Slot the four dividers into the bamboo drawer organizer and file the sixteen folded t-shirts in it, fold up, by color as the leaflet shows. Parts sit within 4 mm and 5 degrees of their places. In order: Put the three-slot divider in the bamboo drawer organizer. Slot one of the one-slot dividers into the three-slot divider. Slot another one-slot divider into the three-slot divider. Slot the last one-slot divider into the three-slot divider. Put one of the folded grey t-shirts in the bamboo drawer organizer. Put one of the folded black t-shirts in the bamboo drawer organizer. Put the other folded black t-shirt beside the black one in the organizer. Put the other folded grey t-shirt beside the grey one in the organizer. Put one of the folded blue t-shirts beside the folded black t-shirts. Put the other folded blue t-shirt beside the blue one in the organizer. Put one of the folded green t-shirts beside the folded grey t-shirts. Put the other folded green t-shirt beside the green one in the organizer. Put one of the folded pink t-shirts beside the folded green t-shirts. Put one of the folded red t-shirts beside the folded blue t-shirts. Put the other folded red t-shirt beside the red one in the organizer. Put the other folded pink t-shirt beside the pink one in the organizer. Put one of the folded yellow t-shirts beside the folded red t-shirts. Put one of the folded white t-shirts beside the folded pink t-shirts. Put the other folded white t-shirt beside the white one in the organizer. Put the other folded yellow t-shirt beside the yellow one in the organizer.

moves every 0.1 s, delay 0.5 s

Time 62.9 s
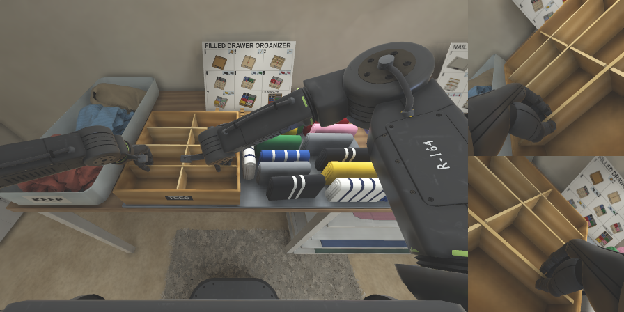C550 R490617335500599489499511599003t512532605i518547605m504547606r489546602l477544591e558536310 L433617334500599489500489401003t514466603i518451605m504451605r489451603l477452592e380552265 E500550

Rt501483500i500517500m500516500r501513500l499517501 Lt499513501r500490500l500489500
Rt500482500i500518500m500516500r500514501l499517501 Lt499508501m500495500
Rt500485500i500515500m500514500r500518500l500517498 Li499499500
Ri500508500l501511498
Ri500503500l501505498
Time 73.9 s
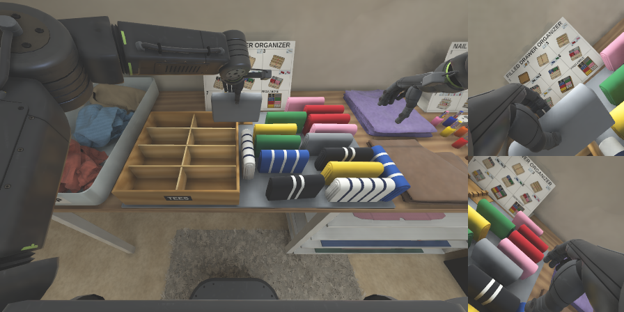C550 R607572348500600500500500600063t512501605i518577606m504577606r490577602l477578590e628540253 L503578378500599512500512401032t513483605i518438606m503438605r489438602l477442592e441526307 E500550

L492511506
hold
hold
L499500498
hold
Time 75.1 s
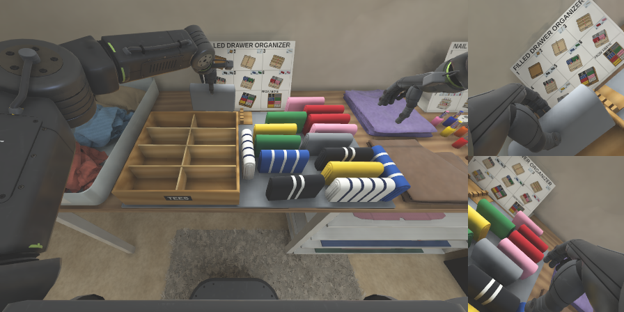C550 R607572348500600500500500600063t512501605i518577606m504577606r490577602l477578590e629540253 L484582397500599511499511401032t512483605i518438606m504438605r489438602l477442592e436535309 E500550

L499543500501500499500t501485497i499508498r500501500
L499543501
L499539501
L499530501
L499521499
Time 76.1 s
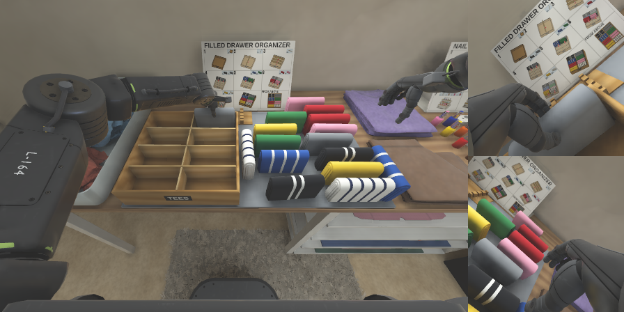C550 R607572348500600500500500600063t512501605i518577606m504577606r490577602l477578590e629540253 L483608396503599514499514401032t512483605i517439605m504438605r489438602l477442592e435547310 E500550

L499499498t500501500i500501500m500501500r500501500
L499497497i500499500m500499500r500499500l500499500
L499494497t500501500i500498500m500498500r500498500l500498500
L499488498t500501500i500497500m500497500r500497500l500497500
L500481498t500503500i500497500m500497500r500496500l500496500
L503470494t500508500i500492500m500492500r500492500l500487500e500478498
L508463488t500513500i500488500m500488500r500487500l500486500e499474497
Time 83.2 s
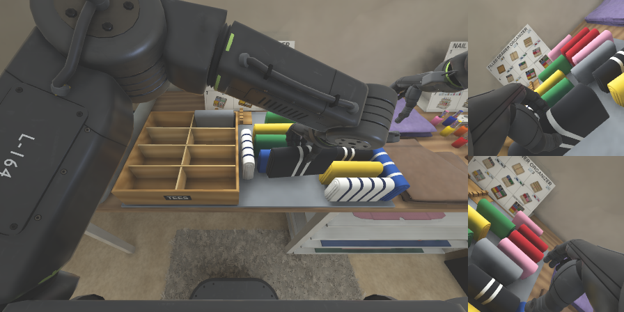C550 R607572349500600500500500600063t512501605i518577606m504577606r490577602l477578590e628540254 L544580323500600500507500400033t513484604i517439605m504439605r490440602l477444592e473518299 E500550

L445500536500501501500
L445500537500501501500
L446501537
L446501536500501500500e462509496
L446500536t500486497m500504499e465509495
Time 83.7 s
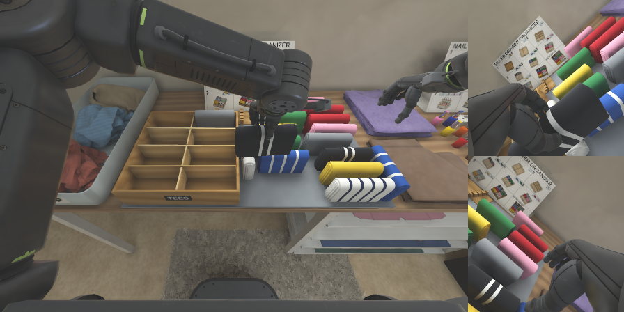C550 R607572348500600500500500600063t512501605i518577606m504577606r490577602l477578590e628540254 L522578339501600499505499400033t513484604i517439605m504439605r490440602l477444592e452515302 E500550

L446499536499501500500e468509494
L446500536e472511495
L446501536500501500500e475512496
L446500536500501500500e479513497
L446500536e483513498
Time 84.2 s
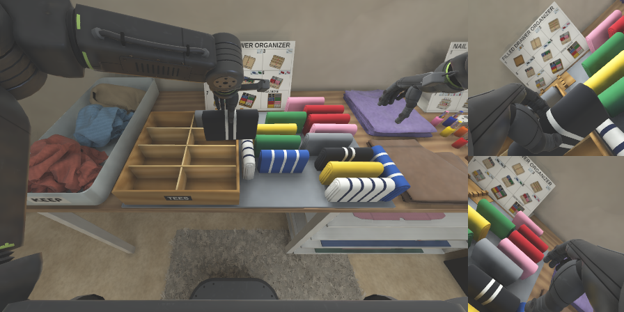C550 R607572348500600500500500600063t512501605i518577606m504577606r490577602l477578590e628540254 L498579355500600498503498400033t513484604i517439605m504439605r490440602l477444592e432518302 E500550

L446500536500501500500e487514499
L446500536e491515502
L446500536500501500500e495516504
L447500536e501515506
L449501535500501500500
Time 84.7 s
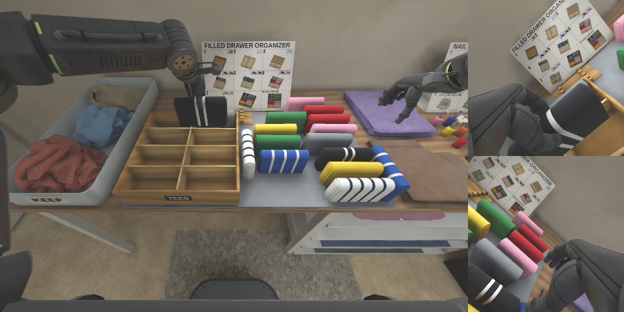C550 R607572348500600500500500600063t512501605i518577606m504577606r490577602l477578590e629540253 L474578372500600496502496400033t513484604i517439605m503439605r490440602l477444592e419524299 E500550

L453502532
L466508522
L480513512
L492511504
hold
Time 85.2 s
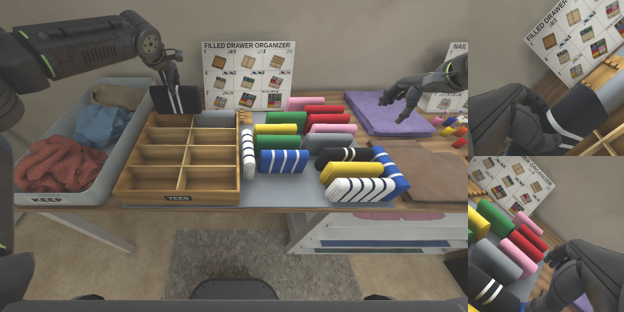C550 R607572348500600500500500600063t512501605i518577606m504577606r490577602l477578590e629540253 L451578389500600495500495400033t513484604i517439605m503439605r490440602l477444592e415531300 E500550

Lt499486497i501509498
hold
hold
hold
hold
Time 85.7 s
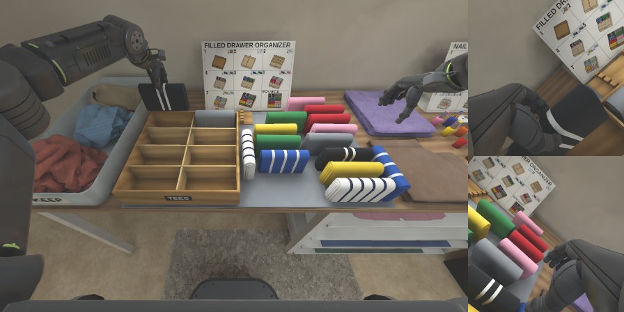C550 R607572348500600500500500600063t512501605i518577606m504577606r490577602l477578590e629540253 L439582397500600495499495400033t513484604i517439605m503439605r490440602l477444592e417537303 E500550

L500500498
hold
L500500498
hold
Lt501486498
hold
L500501498
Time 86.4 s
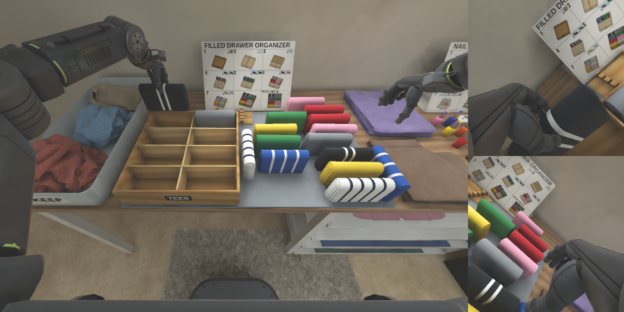C550 R607572348500600500500500600063t512501605i518577606m504577606r490577602l477578590e629540253 L439582397500600495500495400033t512484604i519439605m504439605r490440602l477444592e417537303 E500550

L499507498
L499514497501499500500
L499525496
L499534496501498500500
L499541498e500515502
L499545500e504517504
L499543501t502486497i499509498e506517504
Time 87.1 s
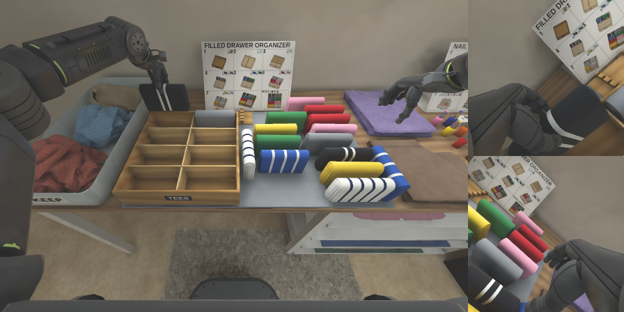C550 R607572348500600500500500600063t512501605i518577606m504577606r490577602l477578590e629540253 L440583397500600495500495400033t512485605i519440605m504439605r490440602l477444592e417538303 E500550

L500539501
L500531500
L499522500
L499511499
hold
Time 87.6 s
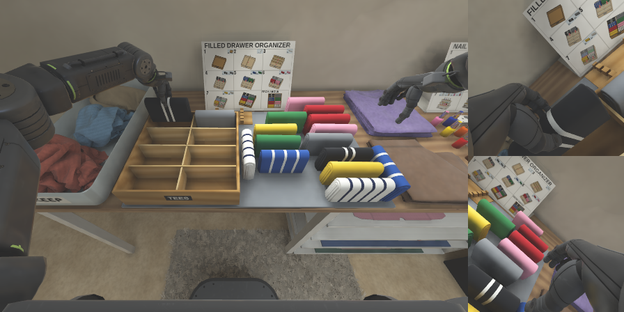C550 R607572348500600500500500600063t512501605i518577606m504577606r490577602l477578590e629540253 L439597397500600496501496400033t512485605i519440605m504439605r490440602l477444592e416543304 E500550

hold
hold
Lt501489498i500506499r500501500
L499500498t500496500i500502500m500501500
L499498498t500501500i500499500m500499500r500499500l500499500
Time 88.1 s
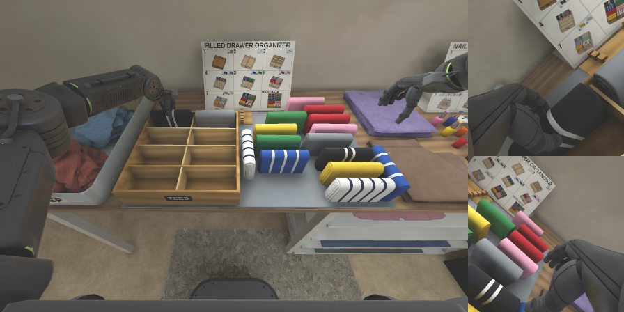C550 R607572348500600500500500600063t512501605i518577606m504577606r490577602l477578590e629540253 L439610397500600496501496400033t513485605i518440605m504439605r490440602l477444592e418550305 E500550

L499494498t500501500i500499500m500498500r500498500l500498500
L500488498t500501500i500498500m500498500r500497500l500497500
L500480497t500503500i500497500m500497500r500497500l500497500
L504470495t500507500i500492500m500492500r500491500l500487500
L511462493501500500500t500511500i500487500m500487500r500487500l500482499
L527469485502500500500t500510500i500488500m500488500r500487500l500484499e498475496
L541481478504500500500m500493500e499474495
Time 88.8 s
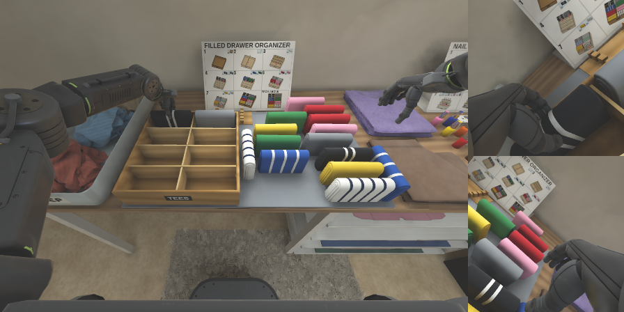C550 R607572348500600500500500600063t512501605i518577606m504577606r490577602l477578590e629540253 L439609397500600497501497400035t513486605i518438605m504438605r490439602l477442592e417549305 E500550

L552493472504500500500
L555499470504500500500l500499500
L556501470504500500500
L556501471505500500500e516487504
L556501471505500500500e521487506
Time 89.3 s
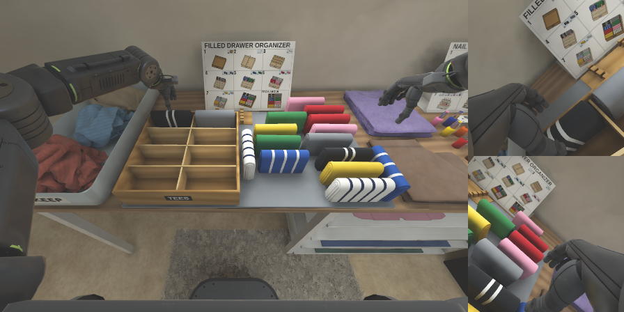C550 R607572348500600500500500600063t512501605i518577606m504577606r490577602l477578590e629540253 L445596394500600498502498400060t513497605i518425606m503424605r490424602l477423591e416542303 E500550

L556501470504500500500e524489507
L556501470504500499500e527492508
L556501470504500499500e530493508
L555501471504501499500e533494508
L555501471504501500500e537496508
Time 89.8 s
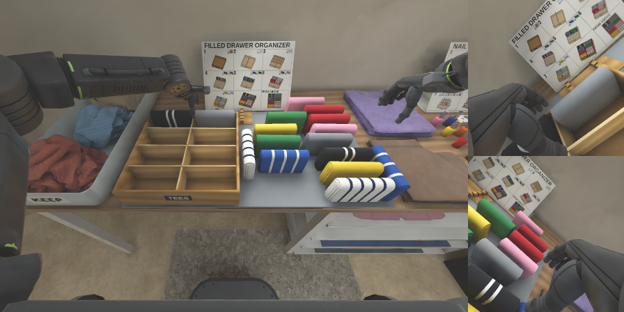C550 R607572348500600500500500600063t512501605i518577606m504577606r490577602l477578590e629540254 L470595382499600506502506400063t513499605i518423605m503423605r490422602l477422591e418534303 E500550

L555501471505500500500e540497507
L556501470505500500500e543499506
L556501470505500500500e547499504
L556501470504500500500e548499501
L556501470504500500500e549501499
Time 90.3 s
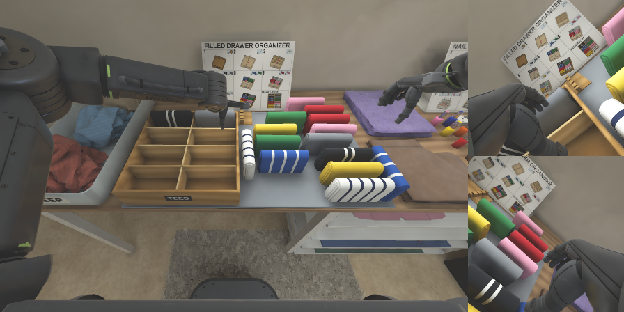C550 R607572348500600500500500600063t512501605i518577606m504577606r490577602l477578590e628540254 L495595370499599513502513401063t513499605i518423605m503423605r490422602l477422591e430531306 E500550

L555501471505501500500e545515501
L552503472505501499500e540526502
L546507475504500499500
L532513482503500499500
L517516489
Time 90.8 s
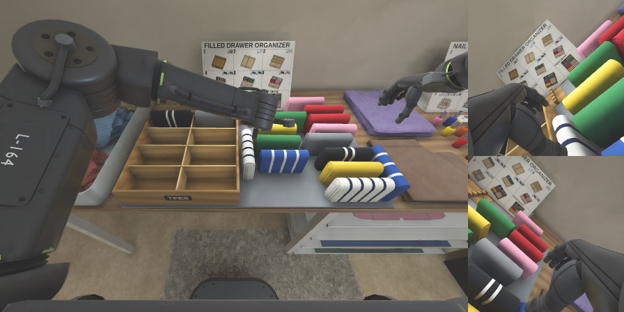C550 R607572348500600500500500600063t512501605i518577606m504577606r490577602l477578590e628540254 L521595357499598520502520402063t513499605i518423605m503423605r490422602l477422591e450530309 E500550

L505513495
L500507498
hold
hold
hold
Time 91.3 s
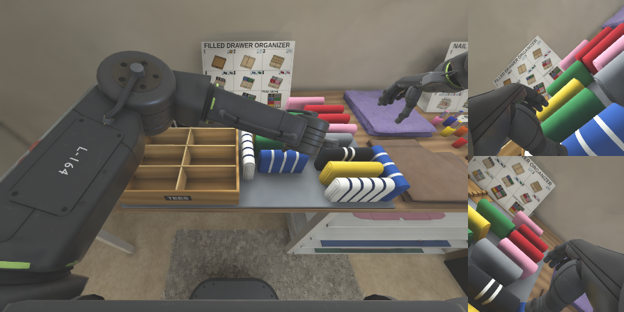C550 R607572348500600500500500600063t512501605i518577606m504577606r490577602l477578590e628540254 L541598347499597526502526403063t513499605i518423605m503423605r490422602l477422591e468538309 E500550

B500498500
B500490500
B500480500
B500469500
B499460500
B499453500
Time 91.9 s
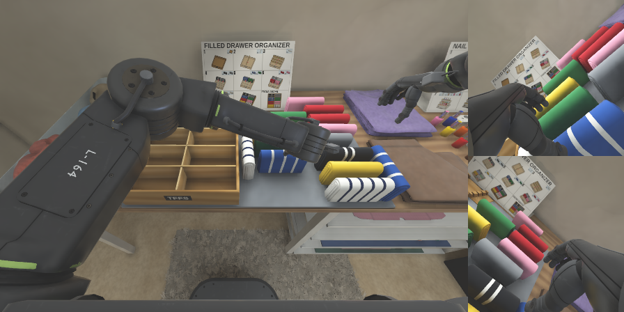C550 R607572348500600500500500600063t512501605i518577606m504577606r490577602l477578590e628540254 L542600347500597526501526404063t513499605i518423605m503423605r490422602l477422591e470541309 E500550

B500448500
L499500499 B500445500
B499445500
B499447500
B500452500
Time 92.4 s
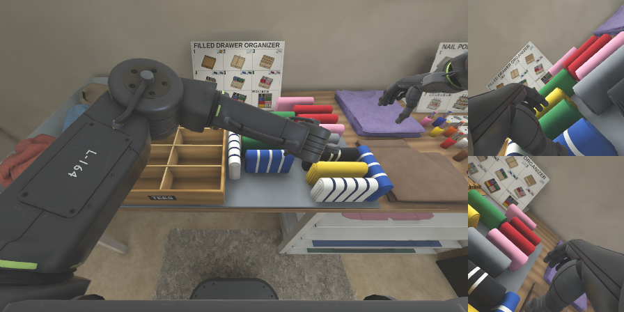C550 R607572348500600500500500600063t512501605i518577606m504577606r490577602l477578590e626540254 L542600347500597526501526403063t513499605i518423605m503423605r490422602l477422591e468541308 E500550

B500458500
B500466500
B499475501
B500486500
hold
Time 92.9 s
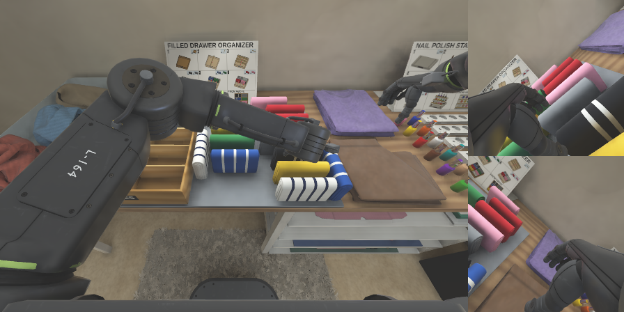C550 R607572348500600500500500600063t512501605i518577606m504577606r490577602l477578590e625540254 L541600347500597526501526404063t513499605i518423605m503423605r490422602l477422591e466541309 E500550

hold
hold
hold
hold
hold
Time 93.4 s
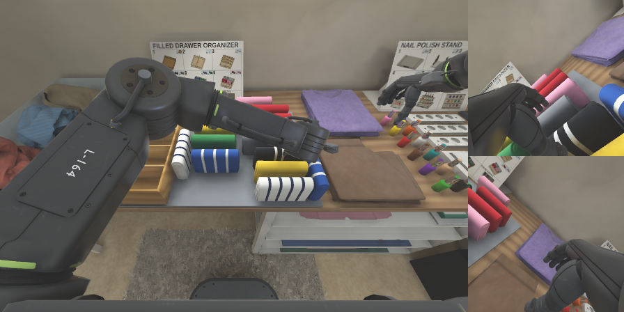C550 R606572348500600500500500600063t512501605i518577606m504577606r490577602l477578590e627540254 L541600347499596526501526404063t513499605i518423605m503423605r490422602l477422591e467540309 E500550

hold
hold
hold
hold
hold
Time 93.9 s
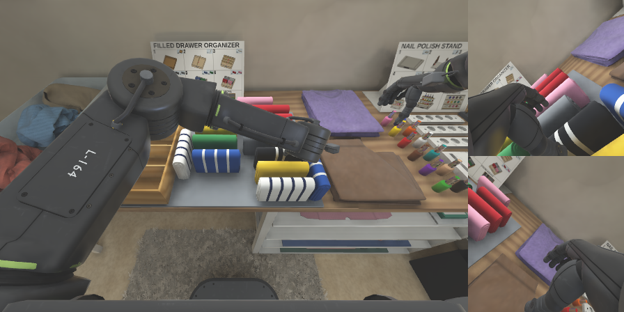C550 R607572348500600500500500600063t512501605i518577606m504577606r490577602l477578590e628540254 L542600347500597526501526404063t513499605i518423605m503423605r490422602l477422591e469541309 E500550

L499506500t500496500i500504500m500505500r500505500l500505501
L499513500
L499522501t500496500i500504500m500505500r500505500l500505501e502518502
L499528501t500496500i500505500m500505500r500505500l499502499e503523502
L499527501t500496500m500505500r500505500l499500499e501525502
